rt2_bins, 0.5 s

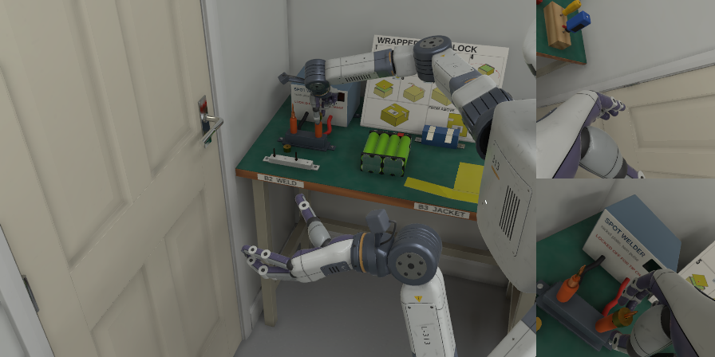R 344 -793 112, 0 0 -100, -34 -94 0, 34, tips 15 22 124, 23 71 125, 6 71 125, -10 40 65, -21 39 59. L 559 103 447, 53 -84 8, -78 -45 44, 96, tips 15 12 123, 21 -106 124, 4 -106 125, -13 -107 122, -28 -104 102. Camera 607 836 1073, -5 -81 -59, -99 10 -6

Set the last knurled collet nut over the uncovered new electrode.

0 131 128 152 127 131 137 156 128 128 128 128 130 128 128 130 128 128 128 128 128 128 129 128 128 128 128 128 128 0 128 128 128 128 128 128 128 128 128 128 128 128 128 128 128
